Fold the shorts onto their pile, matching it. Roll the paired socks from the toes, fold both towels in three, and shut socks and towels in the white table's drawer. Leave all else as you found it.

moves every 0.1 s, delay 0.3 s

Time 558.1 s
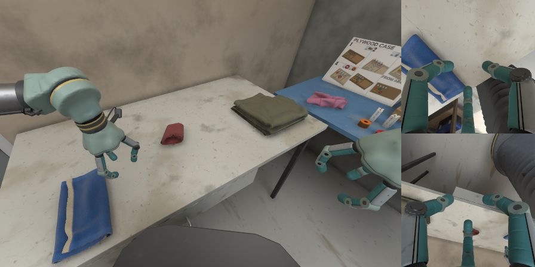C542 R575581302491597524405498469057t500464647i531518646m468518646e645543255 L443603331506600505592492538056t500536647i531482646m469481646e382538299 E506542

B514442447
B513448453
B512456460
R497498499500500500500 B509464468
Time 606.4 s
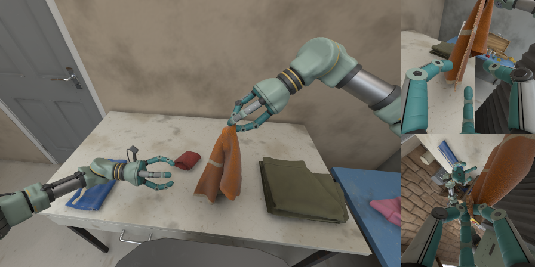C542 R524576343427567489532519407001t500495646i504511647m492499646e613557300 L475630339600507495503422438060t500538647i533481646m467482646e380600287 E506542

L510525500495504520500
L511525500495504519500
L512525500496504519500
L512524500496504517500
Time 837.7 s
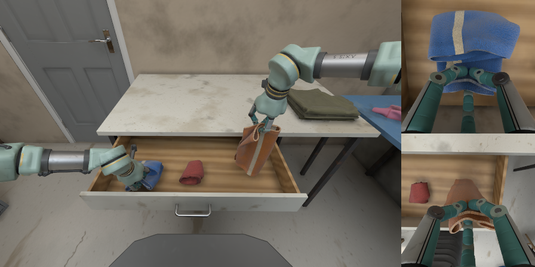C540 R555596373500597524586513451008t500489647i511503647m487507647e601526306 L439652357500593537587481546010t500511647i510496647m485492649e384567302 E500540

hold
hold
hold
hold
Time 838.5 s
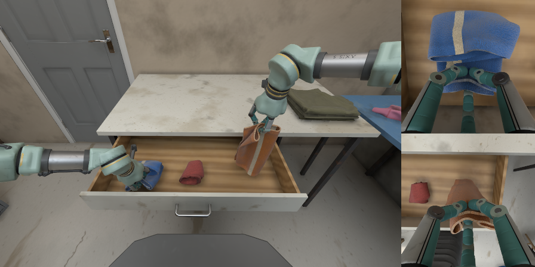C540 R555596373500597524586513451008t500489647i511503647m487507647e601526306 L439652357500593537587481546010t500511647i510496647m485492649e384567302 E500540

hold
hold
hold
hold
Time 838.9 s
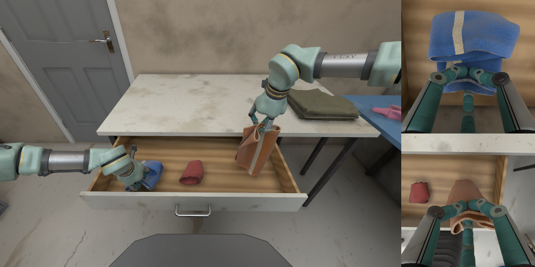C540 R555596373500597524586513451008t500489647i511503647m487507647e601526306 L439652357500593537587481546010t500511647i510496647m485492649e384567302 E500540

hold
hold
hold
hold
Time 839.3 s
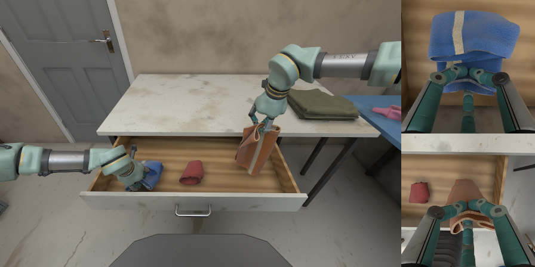C540 R555596373500597524586513451008t500489647i511503647m487507647e601526306 L439652357500593537587481546010t500511647i510496647m485492649e384567302 E500540

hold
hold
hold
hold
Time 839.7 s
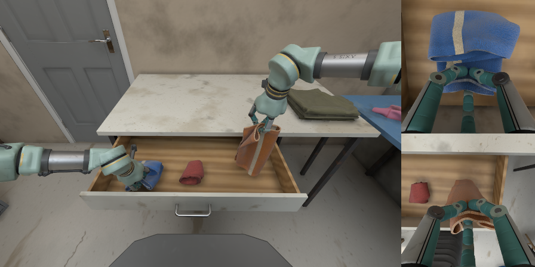C540 R555596373500597524586513451008t500489647i511503647m487507647e601526306 L439652357500593537587481546010t500511647i510496647m485492649e384567302 E500540

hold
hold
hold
R498497500500497500500
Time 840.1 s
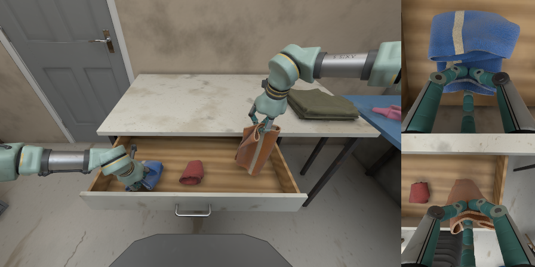C540 R555596373500597524586513451008t500489647i511503647m487507647e601526306 L439652357500593537587481546010t500511647i510496647m485492649e384567302 E500540

R495495501500494500500
R490493502500489500500
R487492502500486500500
R484491503500483500500
R482490504500482500500
R480489504500480500500
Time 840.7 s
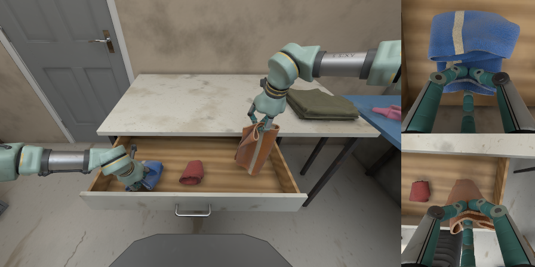C540 R553595374498597524590512457008t500489647i511503647m487507647e600525307 L439652357500593537587481546010t500511647i510496647m485492649e384567302 E500540

R478489505500478500500
R478490505500477500500
R477491505500477500500
R477493505501478500500
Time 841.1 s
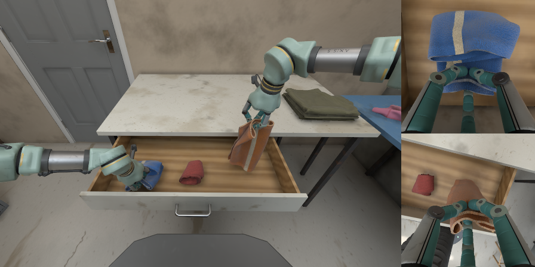C540 R548593376494597523596512475008t500489647i511503647m487507647e597525309 L439652357500593537587481546010t500511647i510496647m485492649e384567302 E500540

R478495505501479500500
R478497505501479500500
R478497506500479501500
R477498507500478501500
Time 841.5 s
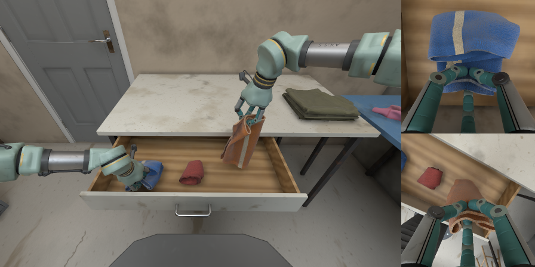C540 R541590377489597521599512499008t500489647i511503647m487506647e592525311 L439652357500593537587481546010t500511647i510496647m485492649e385567302 E500540

R475498507500477501500
R474499507500476500500
R472498507500476500500
R472498508501475500500
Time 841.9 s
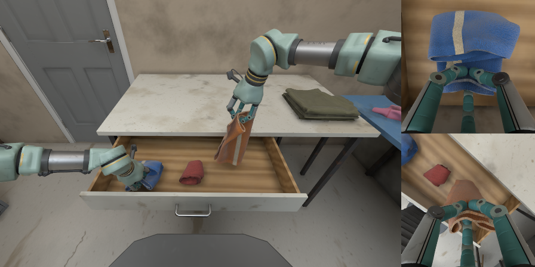C540 R533590380484597518597512522008t500489647i511503647m486506647e587527315 L439652357500593537587481546010t500511647i510496647m485492649e385567302 E500540

R472499508501475500500
R472499508501475500500
R472498509500476500500
R472498508500477500500
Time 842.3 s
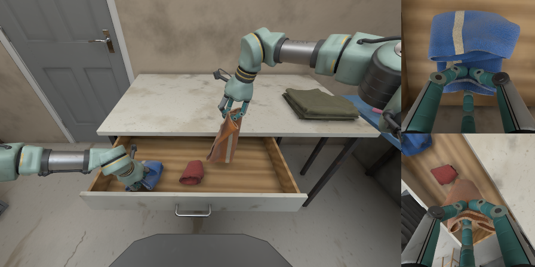C540 R525590382480597513588512546008t500489647i511504647m486506647e578529318 L439652357500593537587481546010t500511647i510496647m485492649e385566302 E500540

R474499508500478500500
R476499507501479501500
R478499506501480501500
R480499505501482500500
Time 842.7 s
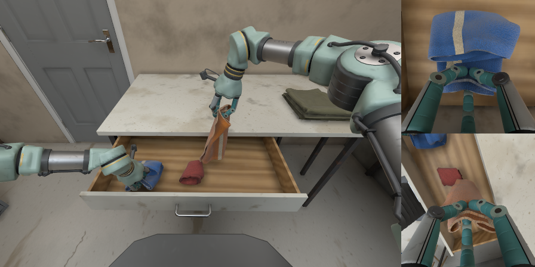C540 R517590385478597508575512565009t500489647i510504647m486505647e569531321 L439652357500593537587481546010t500511647i510496647m485492649e385566302 E500540

R483498505500485500500
R486499503500488500500
R489499502500490500500
R493498500
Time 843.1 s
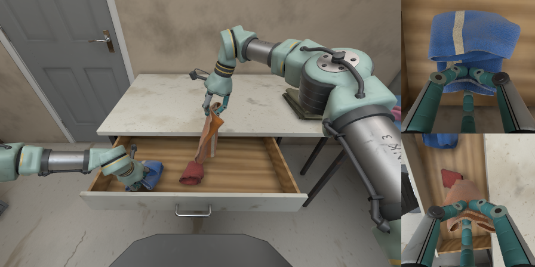C540 R510590388476597503560512579009t500489647i510504647m486505647e558535323 L439652357500593537587481546010t500511647i510496647m485492649e385566302 E500540

hold
hold
hold
hold
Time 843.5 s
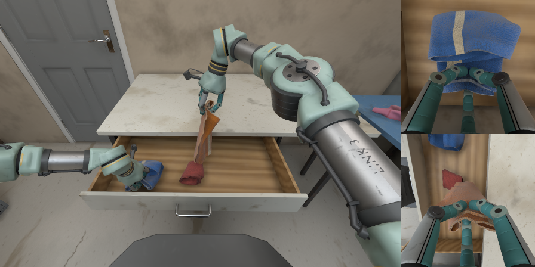C540 R505590390476597500549512586009t500489647i510504647m486505647e544539323 L440652357500593537587481546010t500511647i510496647m485492649e385566302 E500540

hold
hold
hold
hold
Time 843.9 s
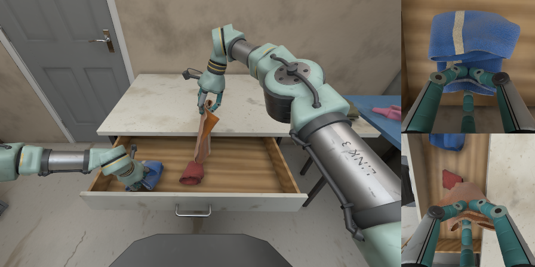C540 R505590390476597500549512586009t500489647i510504647m486505647e544539323 L440652357500593537587481546010t500511647i510496647m485492649e385566302 E500540

hold
hold
hold
hold
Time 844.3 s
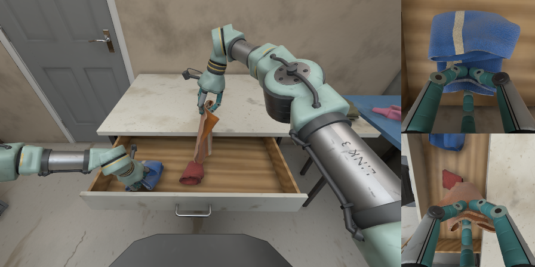C540 R505590390476597500549512586009t500489647i510504647m486505647e544539323 L440652357500593537587481546010t500511647i510496647m485492649e385566302 E500540

hold
R505501496
R509502496
R514504496
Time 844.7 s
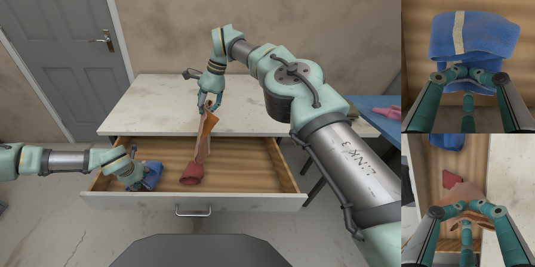C540 R505590390476597500549512586009t500489647i510504647m486505647e544539323 L440652357500593537587481546010t500511647i510496647m485492649e385566302 E500540

R516506496
R517508496
R516510497
R513512497
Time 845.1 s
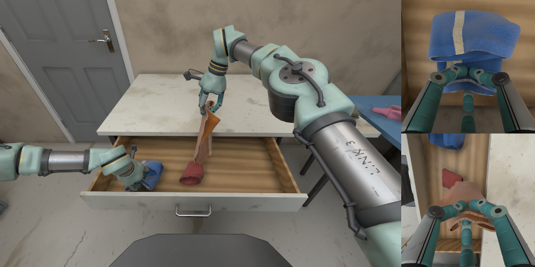C540 R507591390476597500549512586009t500489647i510504647m486505647e548538323 L440652357500593537587481546010t500511647i510496647m485492649e385566302 E500540

R511514497
R509517496500500501500
R508519496
R508521496500500502500
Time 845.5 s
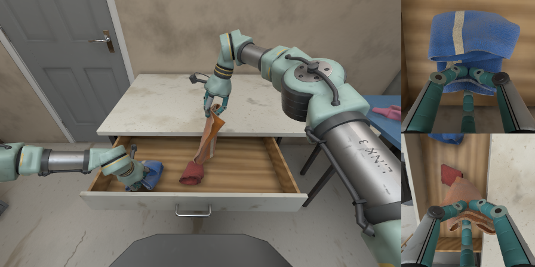C540 R511594390476597500549512586009t500489647i510504647m486505647e553539324 L439652357500593537587481546010t500511647i510496647m485492649e385566302 E500540

R509521496
R511519496500500502500
R514517495500500502500
R519517495500500503500
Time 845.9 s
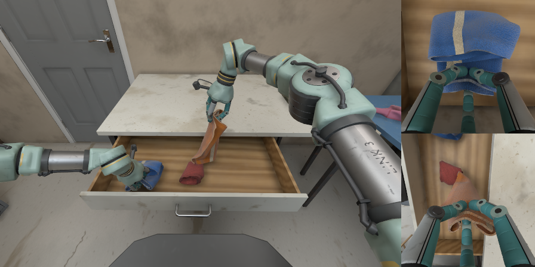C540 R514600389475597500549513586009t500489647i510504647m486505647e559542324 L439652357500593537587481546010t500511647i510496647m485492649e385566302 E500540

R523516494500500504500
R525516494
R526516493501500504500
R525517493500500504500
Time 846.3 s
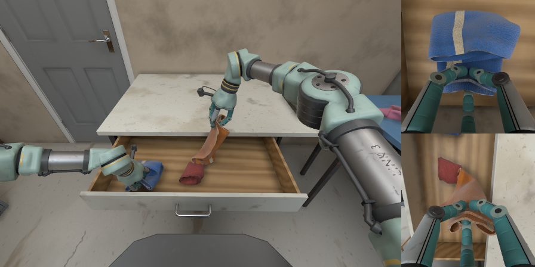C540 R518606388473596500549514586009t500489647i510504647m486505647e566545324 L439652357500593537587481546010t500511647i510496647m485492649e385566302 E500540

R524517493500500504500
R523518493500500504500
R523518492500500503500
R523519492500500503500
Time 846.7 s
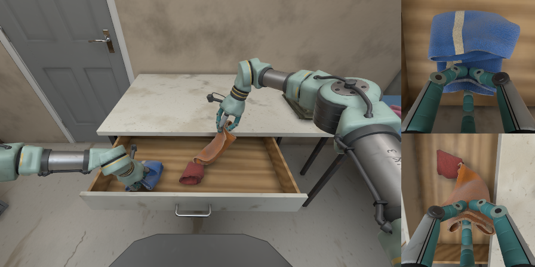C540 R525612387469595500548516586009t500489647i510504647m486505647e576548323 L439652357500593537587481546010t500511647i510496647m485492649e385566302 E500540

R523519492500500503500
R522519493500500504500
R522520492
R522519493500500503500
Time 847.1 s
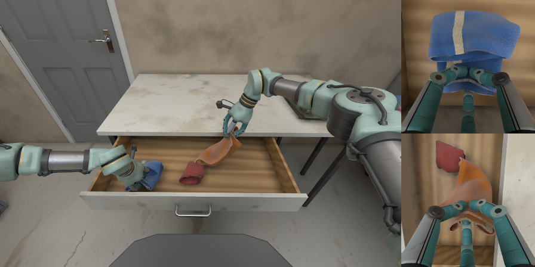C540 R532618385466594500547517586009t500489648i510504647m486505647e583552321 L439652357500593537587481546010t500511647i510496647m485492649e384566302 E500540

R522519493
R522519493500500502500
R522519493
R521519493500500502500e511510494
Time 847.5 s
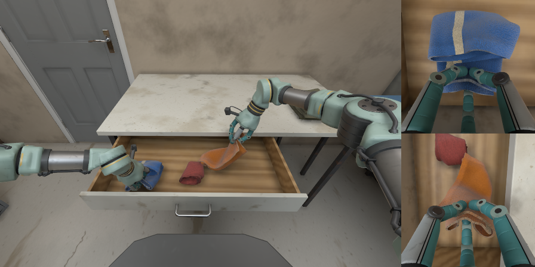C540 R538624383462593500547519586009t500489648i510504647m486505647e590557319 L439652357500593537587481546010t500511647i510496647m485492649e384566302 E500540

R521518493e509511496
R520517493500500502500
R520517493
R520517494
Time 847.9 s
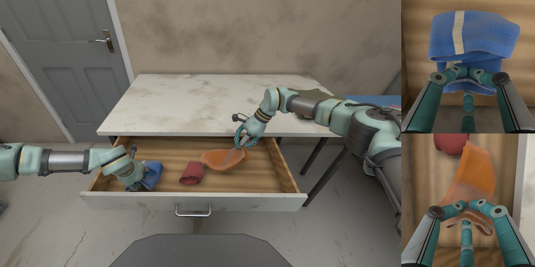C540 R545631382461592500547520586009t500489648i510504647m486505647e594560317 L439652357500593537587481546010t500511647i510496647m485492649e384566302 E500540

R519516494501500499500
R520516494
R520516494500500498500
R519515494500499498500
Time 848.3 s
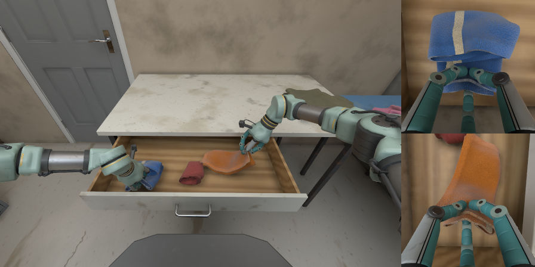C540 R551636380459591500546521586009t500489648i510504647m486505647e598563315 L439652357500593537587481546010t500511647i510496647m485492649e384567302 E500540

R517514495
R515512495500500498500
R512509496
R507505497
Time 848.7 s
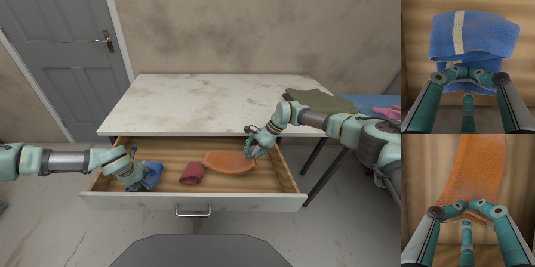C540 R557642379461592500546520586009t500489648i510504647m486505647e600566314 L439652357500593537587481546010t500511647i510496647m485492649e384567302 E500540

hold
hold
hold
hold
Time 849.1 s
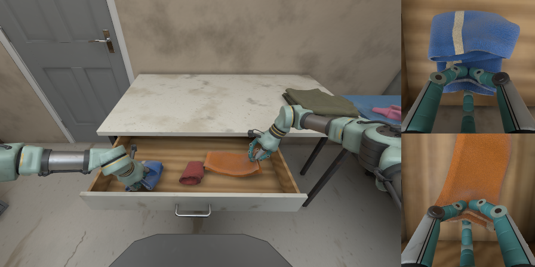C540 R560645378462593500547519586009t500489648i510504647m486505647e601567313 L439652357500593537587481546010t500511647i510496647m485492649e384567302 E500540

hold
R503499499500500498500
R506500499500500496500
R510502499500500493500
R513503499501500492500
R514504500501500490500
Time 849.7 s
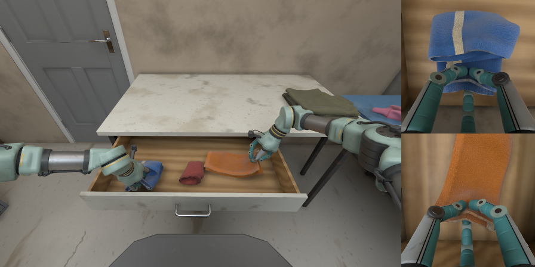C540 R561645378464593500547518586009t500489648i510504647m486505647e601567313 L439652357500593537587481546010t500511647i510496647m485492649e384567302 E500540

R515505500501500490500
R514506500500500490500
R513506500500500491500
R511506500500500492500
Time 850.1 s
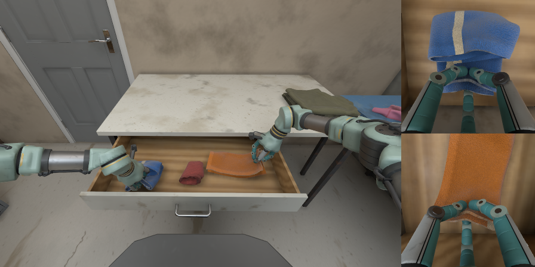C540 R565647378471596500549514586009t500489647i510504647m486505647e600566313 L439652357500593537587481546010t500511647i510496647m485492649e384567302 E500540

R508506500500500494500
R504507500
R501508501
R499509501
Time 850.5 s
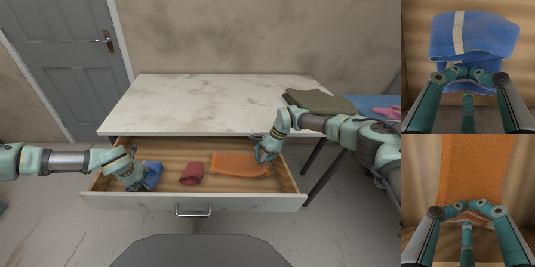C540 R569649379481598500550509586009t500489647i510504647m486505648e598565315 L439652357500593537587481546010t500511647i510496647m485492649e384567302 E500540

R498509501
R497509501
R496508501
R495507500
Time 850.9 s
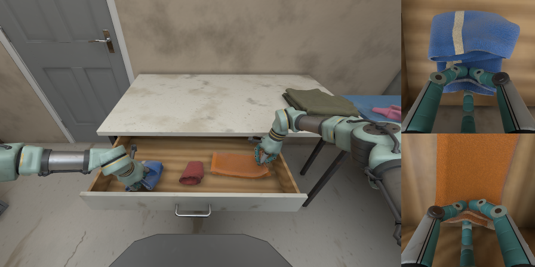C540 R570652379483598500550509586009t500489647i510504647m486505648e597567315 L439652357500593537587481546010t500511647i510496647m485492649e384567302 E500540

R496505500
hold
R499501499
hold
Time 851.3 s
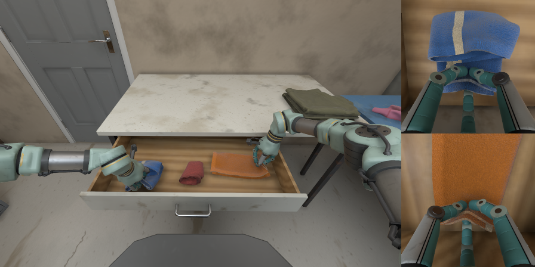C540 R568655380483598500550509586009t500489647i510504647m486505648e595569316 L439652357500593537587481546010t500511647i510496647m485492649e384567302 E500540

hold
hold
Rm498504499
Rm494506499
Rm494506499
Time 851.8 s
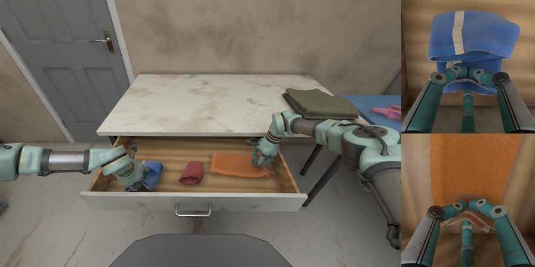C540 R568656380483598500550509586009t500489647i510504647m486505648e594570316 L439652357500593537587481546010t500511647i510496647m485492649e384567302 E500540

Rm493505499
Rm491506500
Rm490506500
hold
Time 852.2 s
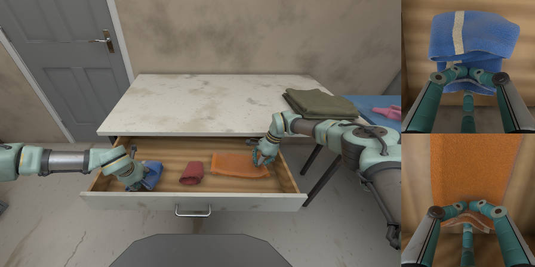C540 R568656380483598500550509586013t500490647i509505647m479512647e594570316 L439652357500593537587481546010t500511647i510496647m485492649e384567302 E500540

hold
hold
hold
R500496498
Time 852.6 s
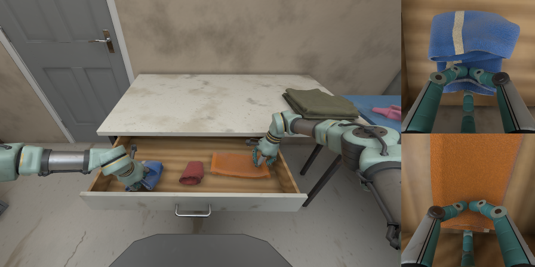C540 R568656380483598500550509586021t500490647i509505647m469517647e594570316 L439652357500593537587481546010t500511647i510496647m485492649e384567302 E500540

R500494498500500499500
R500490499500500498500
R500488499500500497500
R500486499500500496500
R500485498500500496500
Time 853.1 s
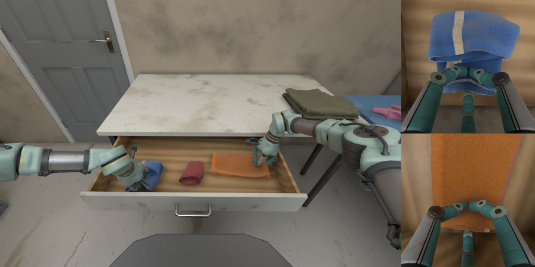C540 R568655380483599500550508586021t500490647i509505647m469518647e594569316 L439652357500593537587481546010t500511647i510496647m485492649e384567302 E500540

R501483498500500496500
R501483498500500496500
R503484498
R505484499500500497500
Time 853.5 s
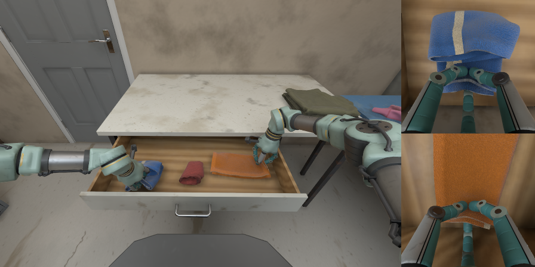C540 R568651380487599500550507586021t500490647i509505647m469518647e594567317 L439652357500593537587481546010t500511647i510496647m485492649e384567302 E500540

R508484499500500497500
R511483499500500496500
R513483498500500496500
R513483498500500496500
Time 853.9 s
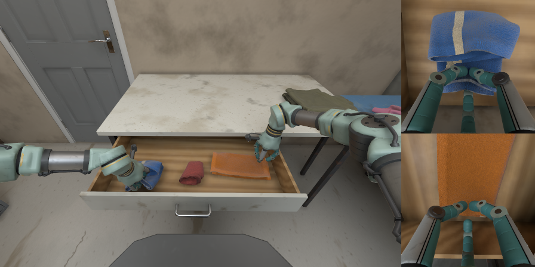C540 R569647380490600500550505586021t500490647i509505647m469518647e595563317 L439652357500593537587481546010t500511647i510496647m485492649e384567302 E500540

R512481499
R509480499500500497500
R506478498
R502476497500500497500
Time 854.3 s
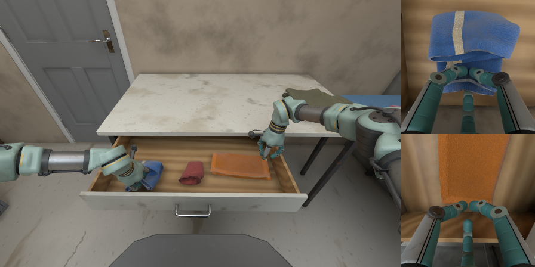C540 R573641380495600500550503586021t500490647i509505647m469517647e596558316 L439652357500593537587481546010t500511647i510496647m485492649e384567302 E500540

R500473496
R498470496500500498500
R497469495500500498500
R497470495
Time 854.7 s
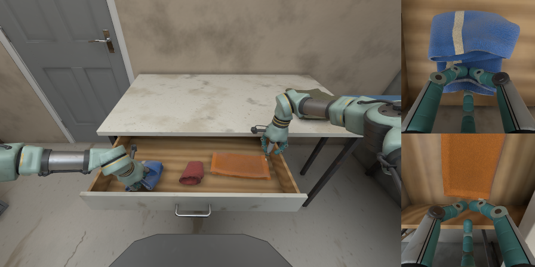C540 R575636380497600500551502586021t500490647i509505647m469518647e597555316 L439652357500593537587481546010t500511647i510496647m485492649e384567302 E500540

R498474495500500498500
R498479496
R499485497
hold
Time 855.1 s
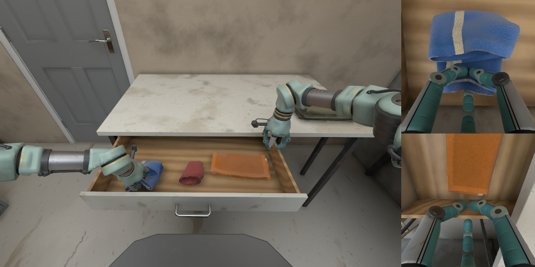C540 R574626379499600500551500586021t500490647i509505647m469518647e598547314 L439652357500593537587481546010t500511647i510496647m485492649e384567302 E500540

hold
hold
hold
L500496501
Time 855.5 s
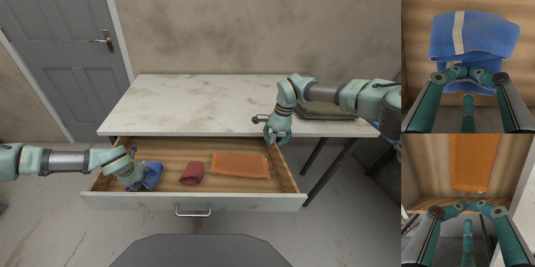C540 R574623378500600500551500586021t500490647i509505647m469518647e598545314 L439652357500593537587481546010t500511647i510496647m485492649e384567302 E500540

L500493502
L500489504
L500487505
L500484507499500500500
L500482508
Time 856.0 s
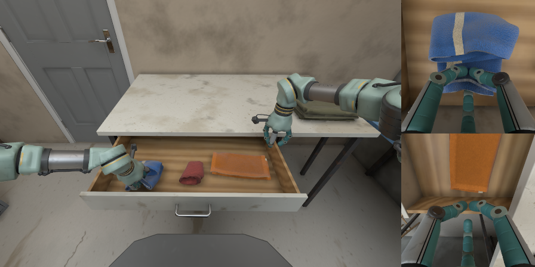C540 R574623378500600500551500586021t500490647i509505647m469518647e598545314 L439651357500593537587481546010t500511647i510496647m485492649e384566302 E500540

L500480509
L500479509499500500500
L501478509
L501478509498500500500
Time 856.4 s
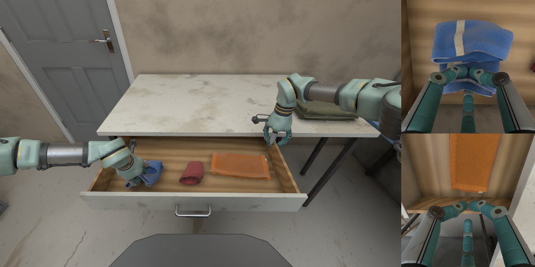C540 R574623378500600500551500586021t500490647i509505647m469518647e598545314 L439646360500593537587481546010t500511647i510496647m485492649e385563303 E500540

L501477510
L500478509
L500478509498500500500
L500479509
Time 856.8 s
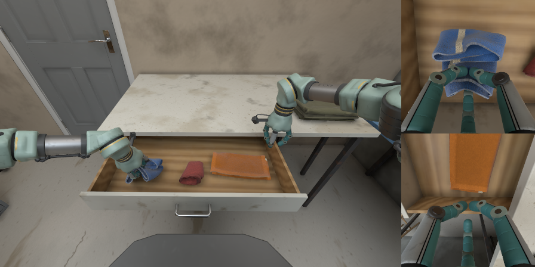C540 R574623378500600500551500586021t500490647i509505647m469518647e598545314 L439640363500594535587482546010t500511647i510496647m485492649e386559304 E500540

L500478510498500500500
L500478510498500500500
L500477510498500500500
L500477510498500500500
